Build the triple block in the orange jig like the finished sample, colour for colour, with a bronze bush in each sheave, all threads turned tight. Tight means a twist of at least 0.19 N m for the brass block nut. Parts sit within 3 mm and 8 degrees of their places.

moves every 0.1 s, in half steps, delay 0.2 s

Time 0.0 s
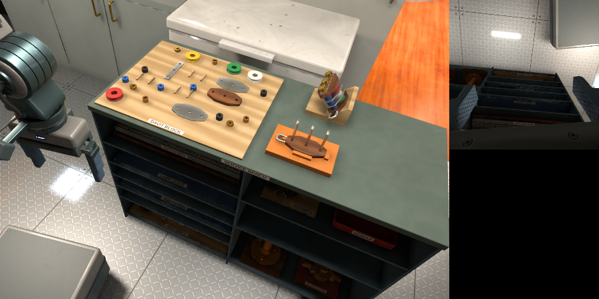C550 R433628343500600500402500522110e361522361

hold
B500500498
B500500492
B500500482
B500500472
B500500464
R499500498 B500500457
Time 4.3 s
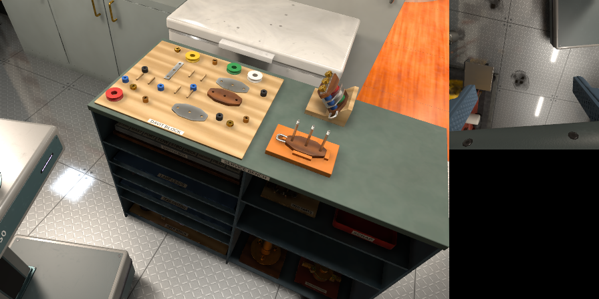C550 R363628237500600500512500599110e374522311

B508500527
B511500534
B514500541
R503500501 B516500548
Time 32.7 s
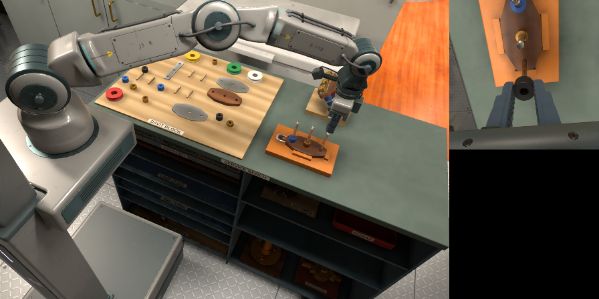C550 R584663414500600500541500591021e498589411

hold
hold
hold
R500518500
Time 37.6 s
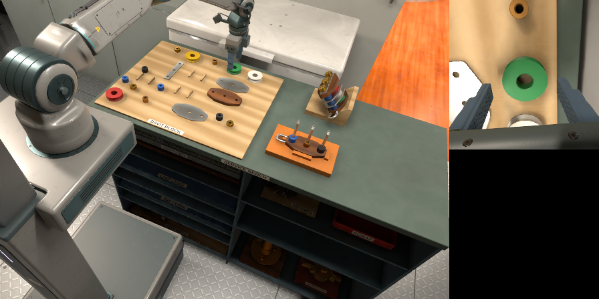C550 R519686520500600500541500591073e457594467

R500526500
R502514499
hold
R500500500
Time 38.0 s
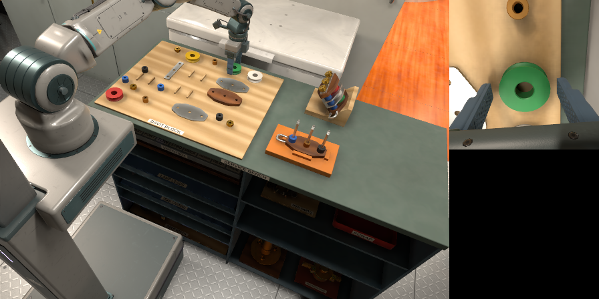C550 R519692520500600500541500591073e458598467

R500500500500500500460
R500500500500500500460
R500500500500500500460
R500500500500500500490
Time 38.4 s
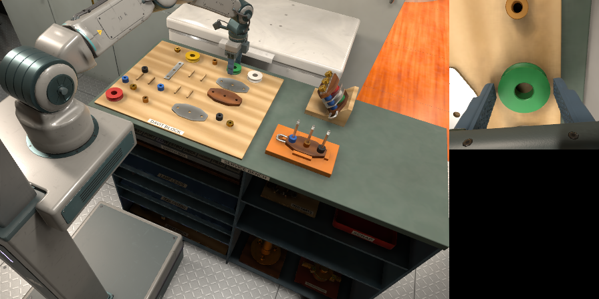C550 R519692520500600500541500591057e458598467

R500496500500500500490
R501478497500500500490
R505456490
R517440466
R532436438
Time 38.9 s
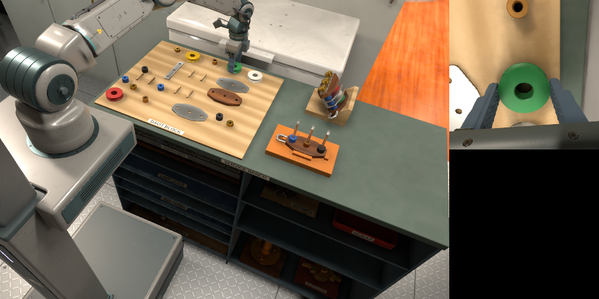C550 R519688519500600500541500591056e458594467

R545444416
R550454406
R550464402
R550470402e521460464
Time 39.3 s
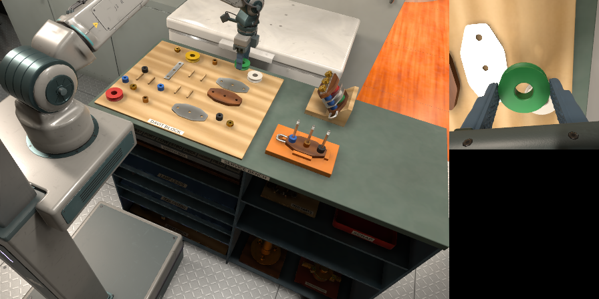C550 R528676503500600500541500591056e460580461

R550472402
R550472402
R551470399
R552470401
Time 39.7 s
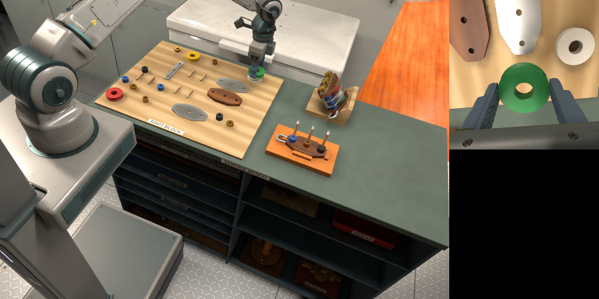C550 R539670483500600500541500591056e466573452

R552472401
R552472401
R551472399
R552472401
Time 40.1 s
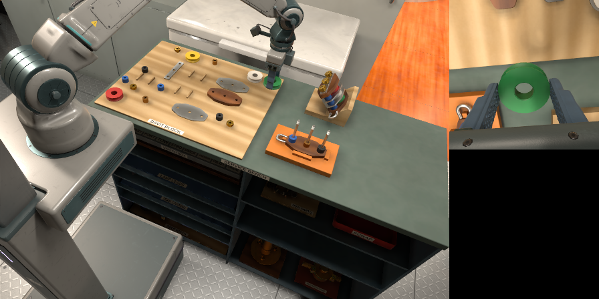C550 R550664462500600500541500591056e473568442

R550474402
R550476402
R550480402
R549486404
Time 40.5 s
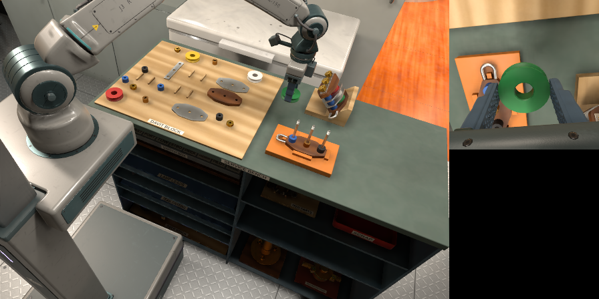C550 R560659443500600500541500591056e478567434

R543496417
R535508433
R523520459
R512524481
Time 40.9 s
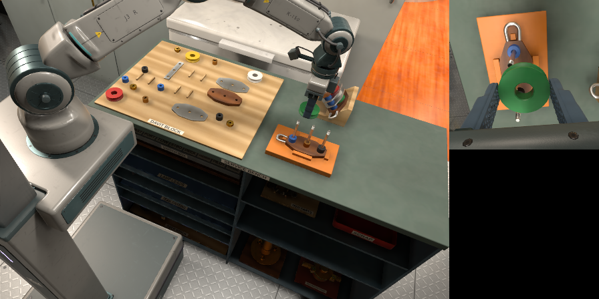C550 R571657423500600500541500591056e487571421

R502516495
hold
hold
hold
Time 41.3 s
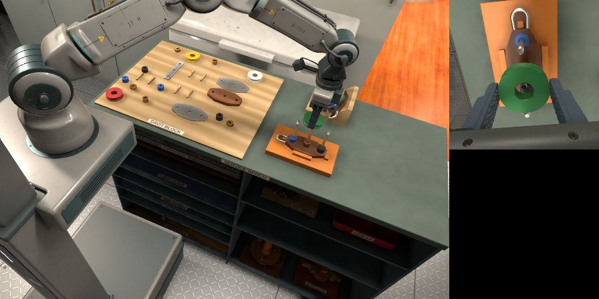C550 R572661420500600500541500591056e489573420

R506510498
R510522494499500498500
R508540493497500493500
R501554497494500490500e495514526
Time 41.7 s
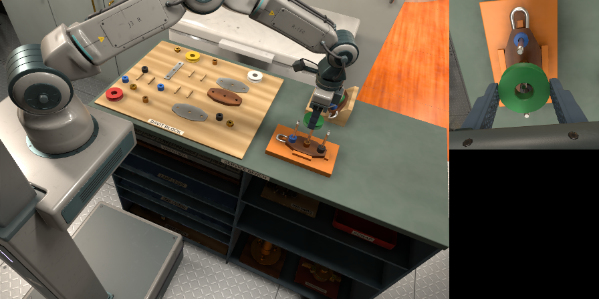C550 R573663420500600500541500591056e490575419

R496562501492500486500
R498564501492500484500
R498552501495500487500
R498538501496500491500
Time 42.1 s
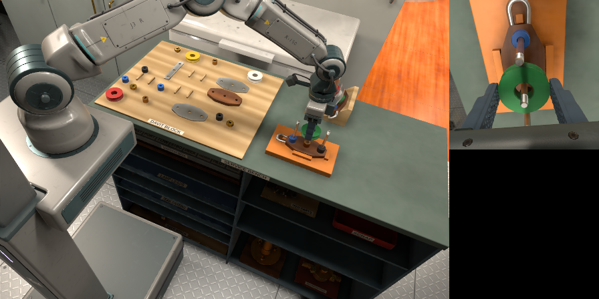C550 R573675419510599495541500591056e489577425

R500522500
R502512499
R503504497
R504502494
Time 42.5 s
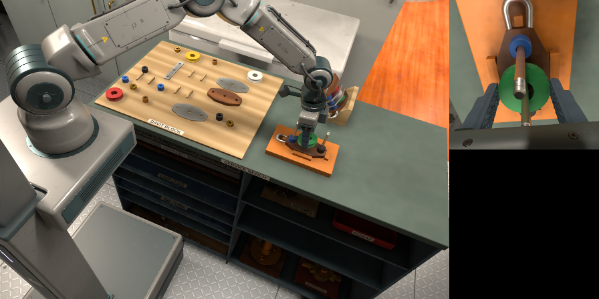C550 R573681419514599494541500591056e489579427

R504502499
R505502502
R504504500503500507500
R503504497508500516500
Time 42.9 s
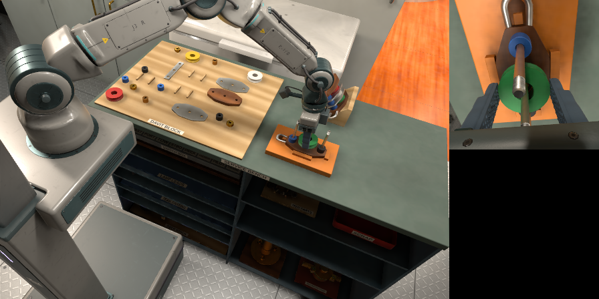C550 R574682419514599494541500591056e490580426

R501506497509500518500
R499504498508500516500
R498502501504500509500
hold
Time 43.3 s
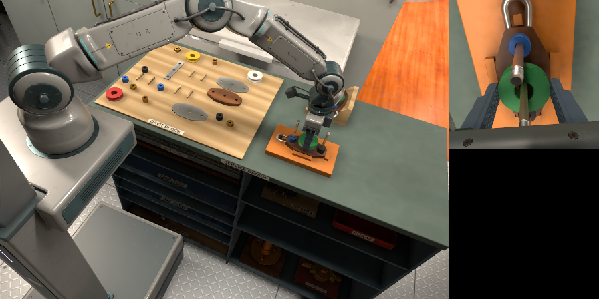C550 R574683419502600499541500591056e494586420

hold
R498510501
R498520501500500500510
R500516500
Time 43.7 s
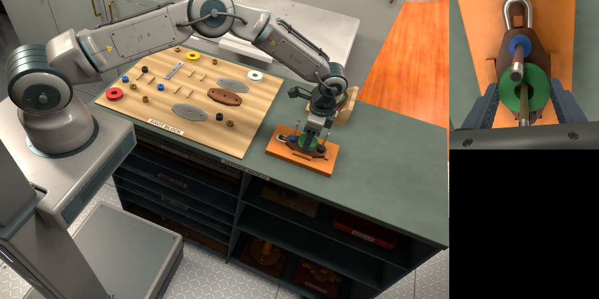C550 R574683419500600500541500591056e495587420

R500504500
R499500498
R500496500
R500480500
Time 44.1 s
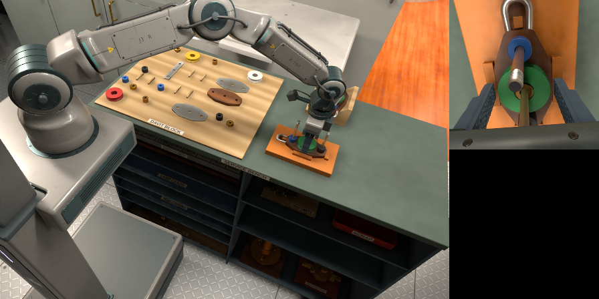C550 R574686419500600500541500591066e495588420

R500456500
R500426500
R498408501
R489400504
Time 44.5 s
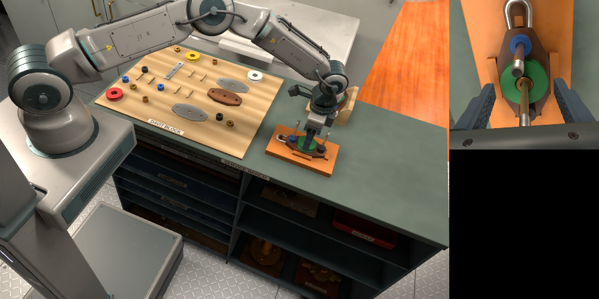C550 R574677419500600500541500591066e493583420

R474406510501500502515
R444434521
R418466533
R402490540
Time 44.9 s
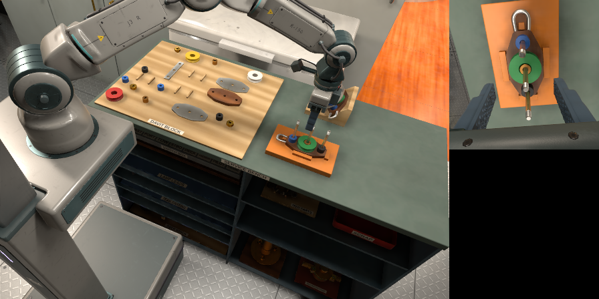C550 R568658421500600500541500591066e486568421

R400500540e430436540
R399508538500500500500
R402514540
R402518540
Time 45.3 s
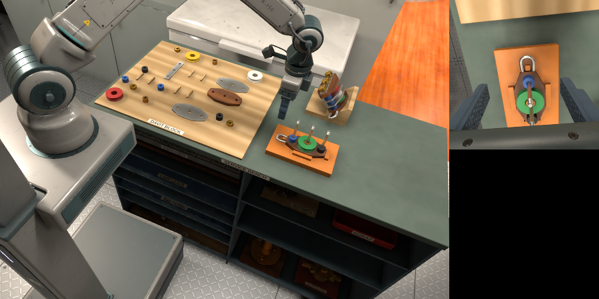C550 R547658430500600500541500591081e471554429

R404524539
R404528539
R404530539
R405532538
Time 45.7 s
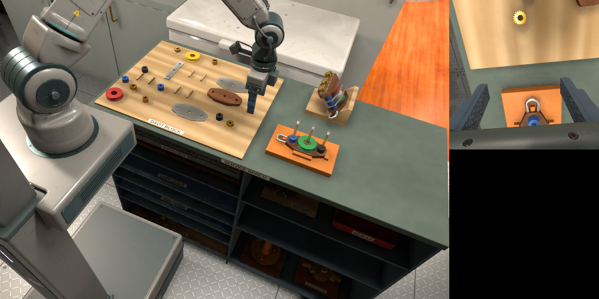C550 R526663438500600500541500591081e460546434

R405534538
R407536538
R407536538
R407540538
